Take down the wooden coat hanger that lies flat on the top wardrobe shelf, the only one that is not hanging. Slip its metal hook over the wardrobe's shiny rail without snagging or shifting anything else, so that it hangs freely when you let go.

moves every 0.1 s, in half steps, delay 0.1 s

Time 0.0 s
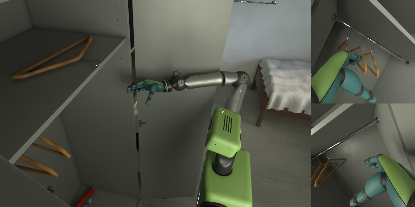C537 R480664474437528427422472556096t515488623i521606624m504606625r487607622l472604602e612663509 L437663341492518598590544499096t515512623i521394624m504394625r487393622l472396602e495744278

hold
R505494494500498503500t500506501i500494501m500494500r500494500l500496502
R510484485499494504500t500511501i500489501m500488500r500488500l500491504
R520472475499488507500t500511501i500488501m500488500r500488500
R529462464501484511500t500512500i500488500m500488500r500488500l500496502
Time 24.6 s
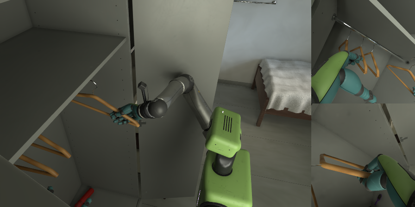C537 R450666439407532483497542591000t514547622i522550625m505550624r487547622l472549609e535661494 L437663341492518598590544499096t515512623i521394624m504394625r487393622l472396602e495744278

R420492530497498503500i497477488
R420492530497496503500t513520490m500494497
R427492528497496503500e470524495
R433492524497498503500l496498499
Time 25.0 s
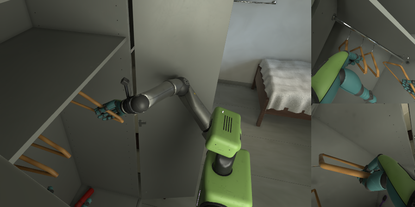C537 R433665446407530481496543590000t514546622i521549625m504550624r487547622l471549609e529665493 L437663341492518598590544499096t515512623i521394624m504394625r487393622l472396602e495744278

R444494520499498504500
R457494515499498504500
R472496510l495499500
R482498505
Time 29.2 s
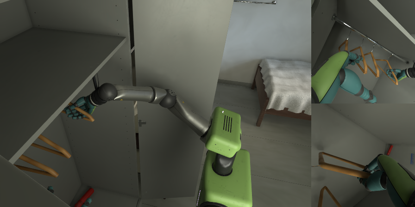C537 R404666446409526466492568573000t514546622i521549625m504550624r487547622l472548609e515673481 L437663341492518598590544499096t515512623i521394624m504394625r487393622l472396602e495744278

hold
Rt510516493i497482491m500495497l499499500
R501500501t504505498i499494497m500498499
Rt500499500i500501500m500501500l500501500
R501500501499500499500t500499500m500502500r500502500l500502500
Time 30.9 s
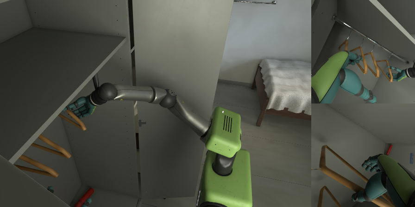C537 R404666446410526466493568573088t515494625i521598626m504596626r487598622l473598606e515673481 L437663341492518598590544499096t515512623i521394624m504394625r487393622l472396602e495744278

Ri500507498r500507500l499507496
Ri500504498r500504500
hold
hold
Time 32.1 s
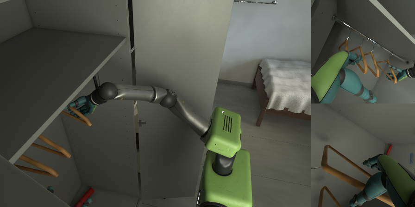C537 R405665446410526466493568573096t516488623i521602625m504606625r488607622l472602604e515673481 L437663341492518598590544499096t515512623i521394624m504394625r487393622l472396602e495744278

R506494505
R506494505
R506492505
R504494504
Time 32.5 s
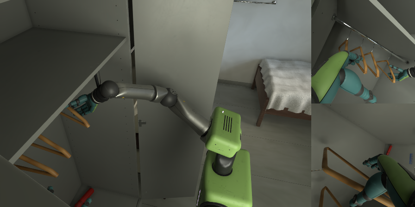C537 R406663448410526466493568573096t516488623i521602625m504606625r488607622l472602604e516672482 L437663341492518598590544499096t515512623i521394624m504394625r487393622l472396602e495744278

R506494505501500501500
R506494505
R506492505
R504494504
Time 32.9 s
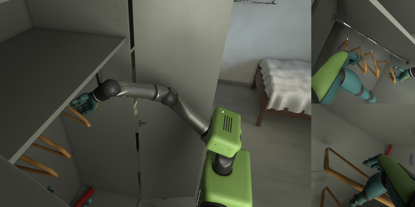C537 R407662449409526466492568573096t516488623i521602625m504606625r488607622l472602604e517672483 L437663341492518598590544499096t515512623i521394624m504394625r487393622l472396602e495744278

R507494504
R509496502
R511496502
R516500501
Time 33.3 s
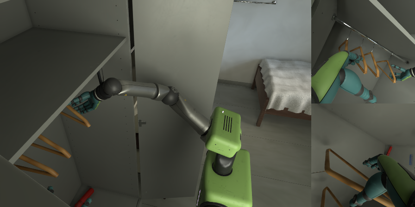C537 R409661449409526466492568573096t516488623i521602625m504606625r488607622l472602604e518671485 L437663341492518598590544499096t515512623i521394624m504394625r487393622l472396602e495744278

R520502499
R522504496
R527504494
R529506494
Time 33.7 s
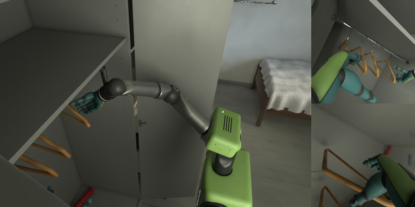C537 R414662448409526466492568573096t516488623i521602625m504606625r488607622l472602604e521671488 L437663341492518598590544499096t515512623i521394624m504394625r487393622l472396602e495744278

R531506493
R534504492
R540502488499502499500
R550502486500502497500
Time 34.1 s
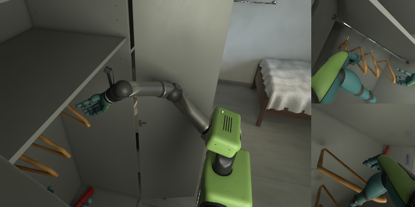C537 R422663447409526467493568573096t516488623i521602625m504606625r488607622l472602604e524671492 L437663341492518598590544499096t515512623i521394624m504394625r487393622l472396602e495744278

R558500482503502497500
R570498479503504497500
R578496476503504497500
R579498477503504497500
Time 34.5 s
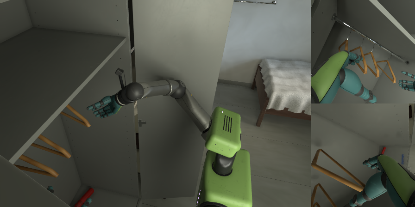C537 R436662442409528470496567574096t516488623i521602625m504606625r488607622l472602604e529668496 L437663341492518598590544499096t515512623i521394624m504394625r487393622l472396602e495744278

R577496477503506497500
R564496479503504497500
R553498483501502496500i500504499
R535500491501502496500e515484498
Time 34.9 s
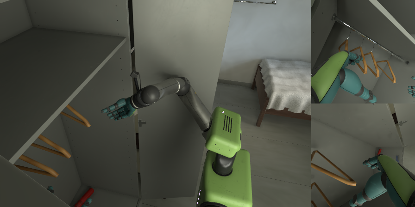C537 R451662438409530473499566575096t516488623i521602625m504606625r488607622l472602604e534664497 L437663341492518598590544499096t515512623i521394624m504394625r487393622l472396602e495744278

R522498493
hold
hold
hold
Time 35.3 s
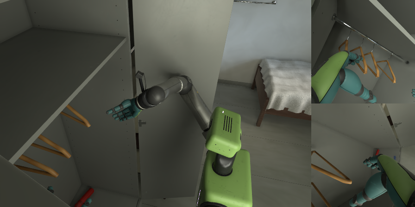C537 R454662437409531474501565576096t516488623i521606624m504606625r488607622l472602604e535663496 L437663341492518598590544499096t515512623i521394624m504394625r487393622l472396602e495744278

R500500500
hold
hold
hold
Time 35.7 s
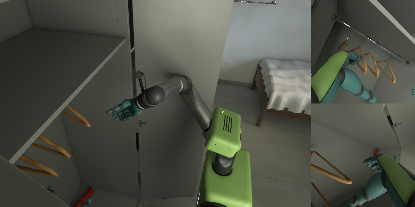C537 R454662437409531474501565576096t516488623i521606624m504606625r488607622l472602604e535663496 L437663341492518598590544499096t515512623i521394624m504394625r487393622l472396602e495744278

hold
hold
hold
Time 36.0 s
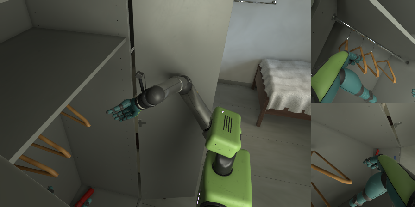C537 R454662437409531474501565576096t516488623i521606624m504606625r488607622l472602604e535663496 L437663341492518598590544499096t515512623i521394624m504394625r487393622l472396602e495744278

hold
hold
hold
hold
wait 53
done
